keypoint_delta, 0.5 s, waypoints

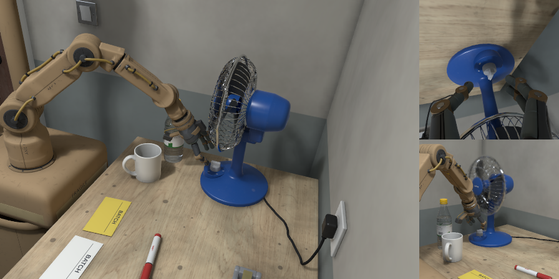R 45 555 818, 56 83 10, 10 -19 98, 50, tips 0 -33 122, 10 32 123, -10 32 123. Camera 651, 5 52 85, 100 -9 0

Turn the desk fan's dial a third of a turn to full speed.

R522534504502498515499503487t500508500i500492500m500492500
